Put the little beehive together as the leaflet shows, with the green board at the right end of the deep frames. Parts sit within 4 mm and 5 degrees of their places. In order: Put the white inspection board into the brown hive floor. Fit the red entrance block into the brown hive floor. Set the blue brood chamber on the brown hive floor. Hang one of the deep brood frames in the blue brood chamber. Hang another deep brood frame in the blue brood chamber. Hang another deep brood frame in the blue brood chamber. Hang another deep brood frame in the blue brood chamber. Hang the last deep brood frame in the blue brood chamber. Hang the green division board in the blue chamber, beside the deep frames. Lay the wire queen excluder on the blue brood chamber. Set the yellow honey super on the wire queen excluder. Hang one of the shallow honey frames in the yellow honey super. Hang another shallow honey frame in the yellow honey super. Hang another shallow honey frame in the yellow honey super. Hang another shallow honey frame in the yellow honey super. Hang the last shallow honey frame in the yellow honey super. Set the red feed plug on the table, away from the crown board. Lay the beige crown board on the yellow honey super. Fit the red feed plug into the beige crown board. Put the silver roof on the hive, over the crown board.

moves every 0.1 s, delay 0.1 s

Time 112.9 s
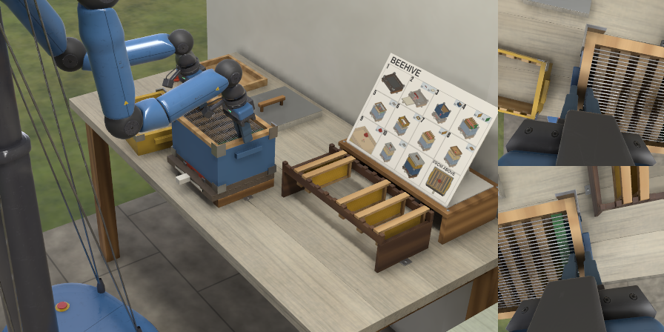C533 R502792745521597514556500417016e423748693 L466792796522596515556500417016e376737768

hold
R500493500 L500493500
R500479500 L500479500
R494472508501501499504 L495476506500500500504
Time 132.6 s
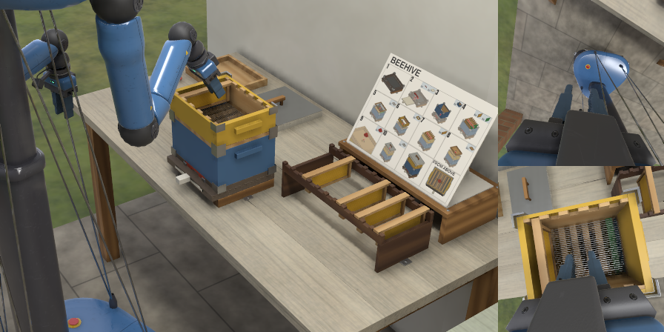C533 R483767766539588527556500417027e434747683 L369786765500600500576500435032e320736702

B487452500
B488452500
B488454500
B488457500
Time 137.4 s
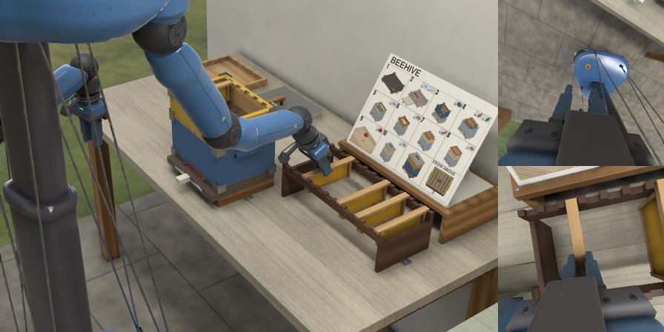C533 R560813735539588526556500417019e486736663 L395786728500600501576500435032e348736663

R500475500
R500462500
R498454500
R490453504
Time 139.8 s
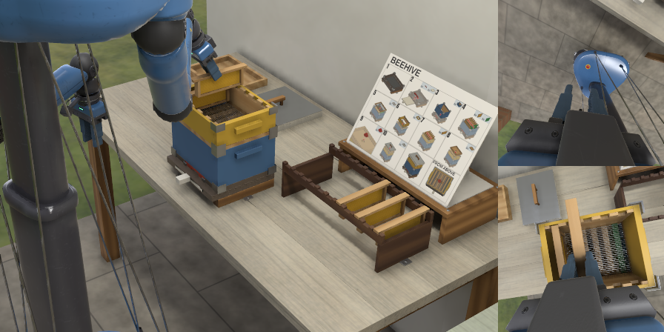C533 R477757776540588526556499417019e456730684 L395786728500600501576500435032e348736663

R495501502
R500500500
hold
hold
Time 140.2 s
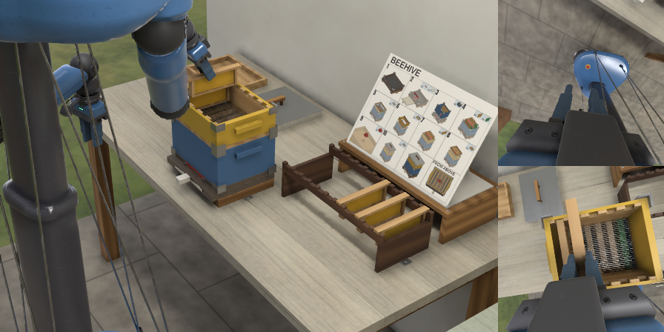C533 R475758778539588526556500417019e454729686 L395786728500600501576500435032e348736663

hold
R499516500
R500532500501499500500
R500536499
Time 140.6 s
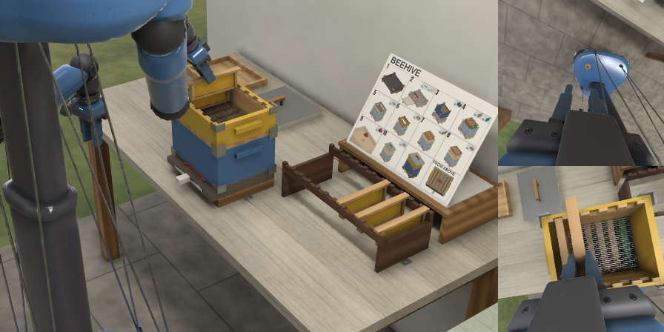C533 R475763778539588526556500417019e454729685 L395786728500600501576500435032e348736663

R500531499
R500525500
R500518500
R500509500
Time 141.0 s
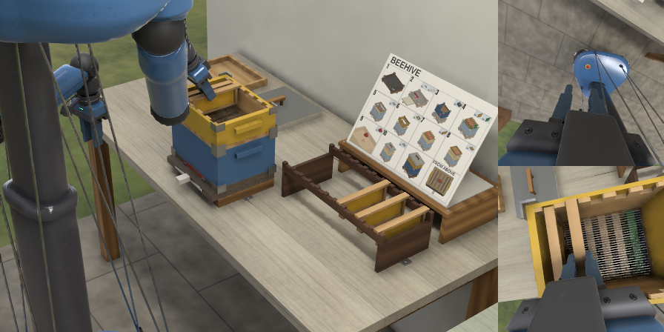C533 R475776778539588527556500417019e454732682 L395786728500600501576500435032e348736663

hold
R500501499
hold
R500501500500500500510
R500501500500500500508
hold
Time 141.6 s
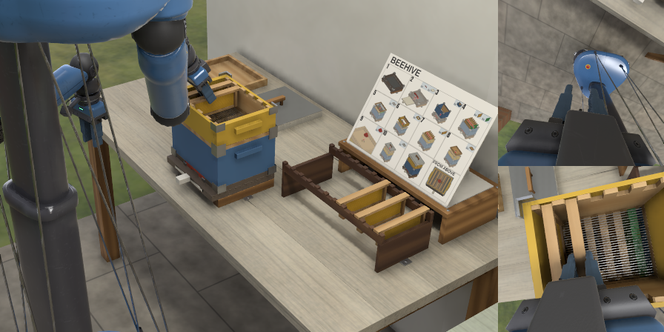C533 R475777778539588527557501418019e455732682 L395786728500600501576500435032e348736663

hold
R500498500
R500485500
R502473498
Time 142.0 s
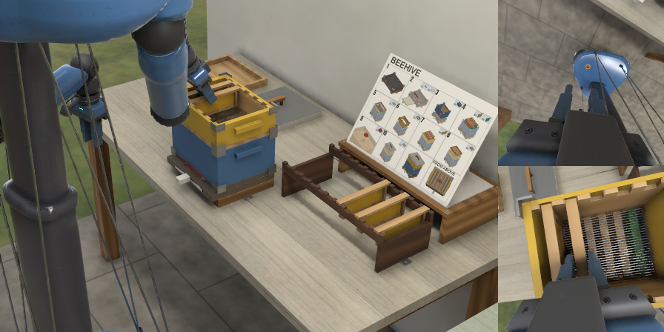C533 R475777778539588527557501418027e455732682 L395786728500600501576500435032e348736663

R516473489
R532481478
R541492472
R545499470
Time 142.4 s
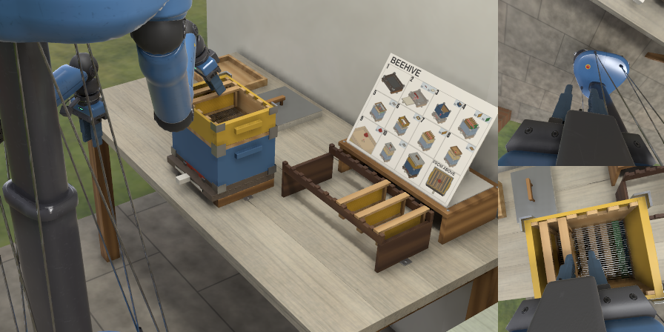C533 R484766771539588528557501418027e457734679 L394786728501600500576500435032e348736663

R546502470
R545503470
R544503470
R544502470
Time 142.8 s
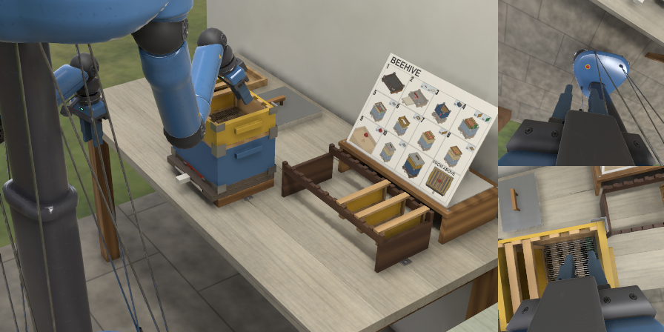C533 R503767757538588528557501418027e464739668 L395786728500600501576500435032e348736663

R544503471
R544505471
R543510471
R543514471
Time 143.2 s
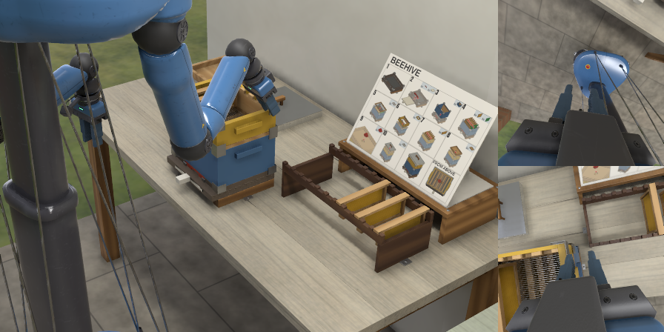C533 R523769744539588528557501418027e469742659 L395786728500600501576500435032e348736663

R542518472
R540521473
R539523473
R540522473
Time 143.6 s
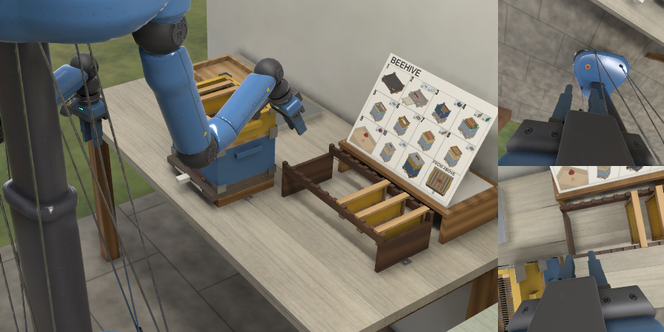C533 R541778731539588527557501418027e472744653 L395786728500600501576500435032e348736663

R540522473
R540522473
R541521473499501499500
R541521473
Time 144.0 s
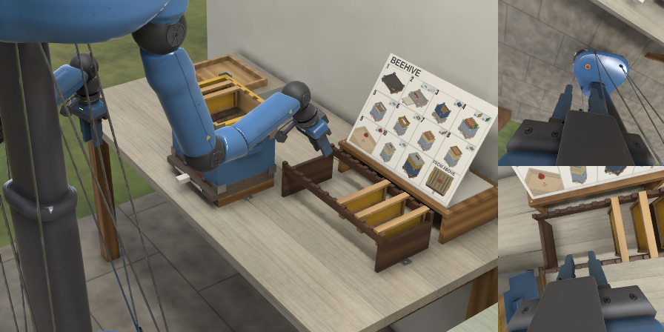C533 R558788719539588527557501418027e476744649 L395786728500600501576500435032e348736663

R540522473
R539521473500500500500
R534518477
R526514482
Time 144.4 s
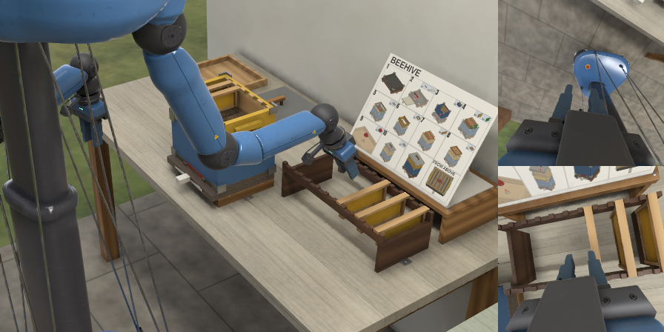C533 R576798707539588527556500417027e484742649 L395786728500600501576500435032e348736663

R514508490
hold
R500499500
hold
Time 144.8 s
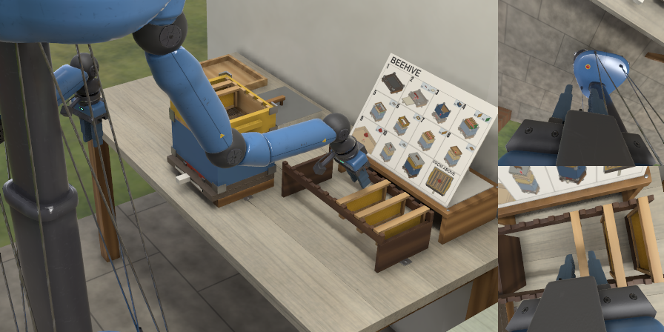C533 R581801703539588527556500417027e489740648 L395786728500600501576500435032e348736663

R500502500
R500513501
R501524502
R501528502
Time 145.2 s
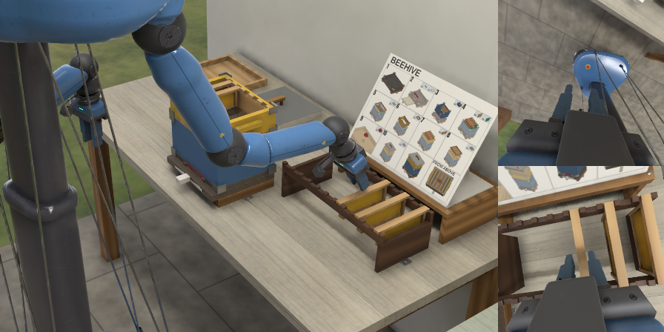C533 R581805703539588526556500417027e489740649 L395786728500600501576500435032e348736663

R500524501
R499514500
R499504500
hold
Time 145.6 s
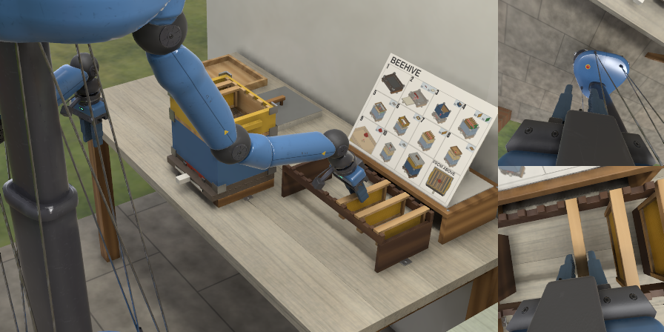C533 R581813704539588526556500417027e492739650 L395786728500600501576500435032e348736663

R500499499500500500473
hold
R500500500
hold
hold
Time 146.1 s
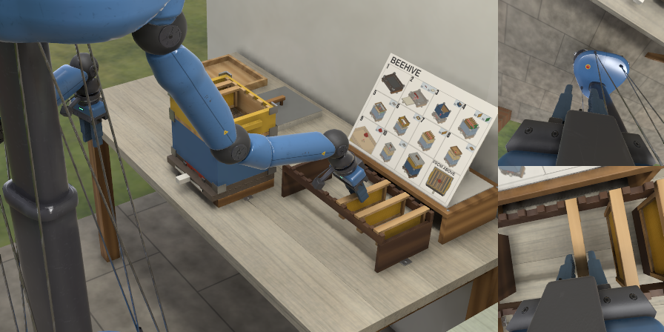C533 R581813704539588526556500417027e492739650 L395786728500600501576500435032e348736663

hold
hold
hold
hold
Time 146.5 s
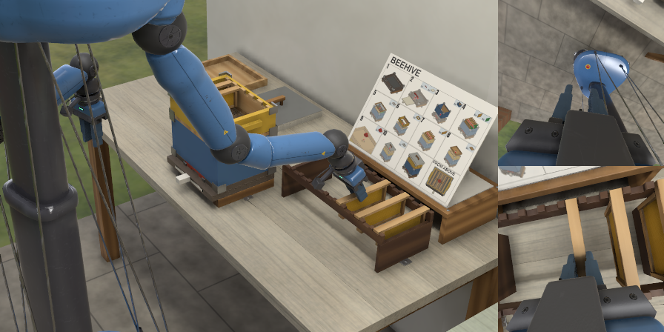C533 R581813704539588526556500417019e492739650 L395786728500600501576500435032e348736663

hold
R500498500
R500487500
R500474500
R500462500
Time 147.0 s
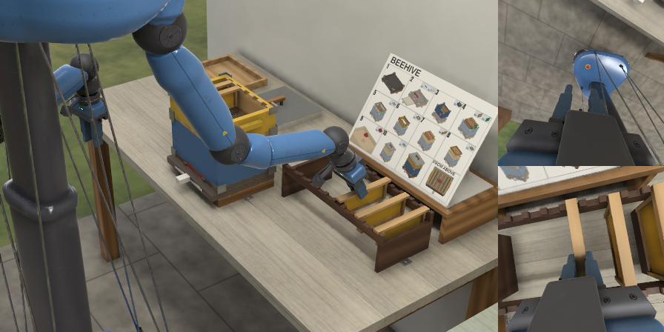C533 R581809704539588526556500417019e491739650 L395786728500600501576500435032e348736663

R497456501
R486456509
R473461517
R464468523
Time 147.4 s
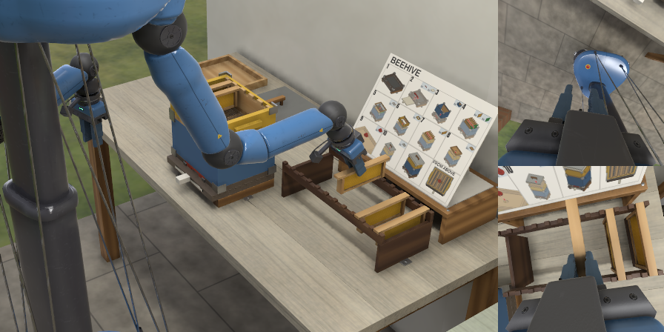C533 R577791706539588526556500417019e487741648 L395786728500600501576500435032e348736663

R459473526
R457475527
R457476527
R457476527
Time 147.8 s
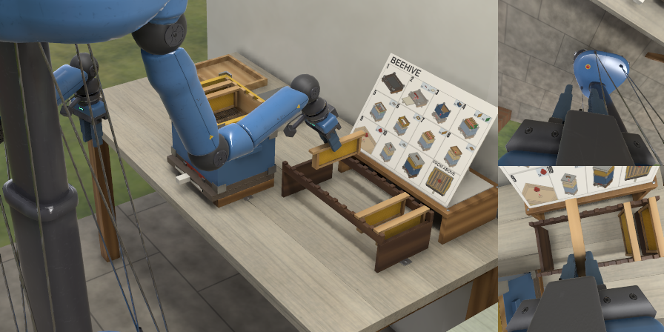C533 R560779718540588526556500417019e479743649 L395786728500600501576500435032e348736663

R457476527
R457476527
R457475527
R457475527
